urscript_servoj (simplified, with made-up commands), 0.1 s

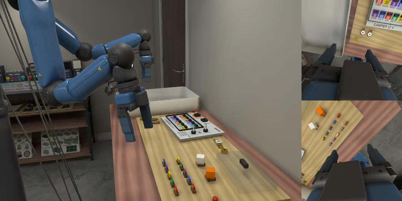R joints 60 -1 122 0 -109 0, 264 -534 210, 11 -18 -98, -87 -50 0, 94. L joints -20 39 69 0 -108 0, 616 20 241, 0 0 -100, -34 -94 0, 94. Torso joints 845. Base. Camera -49 -1125 497, 49 82 -28, 85 -52 -4
right: servoj([1.0504, -0.0194, 2.1347, 0.0040, -1.9060, -0.0022])
right: rq_move(0)
left: servoj([-0.3510, 0.6801, 1.2079, -0.0036, -1.8885, 0.0053])
left: rq_move(0)
set_torso([0.845])
set_base([0.000, 0.000, 0.0000])

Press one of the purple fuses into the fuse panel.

right: servoj([1.0537, -0.0213, 2.1378, 0.0059, -1.9063, -0.0046])
left: servoj([-0.3517, 0.6767, 1.2164, -0.0040, -1.8923, 0.0057])
set_base([0.028, 0.008, 0.0633])
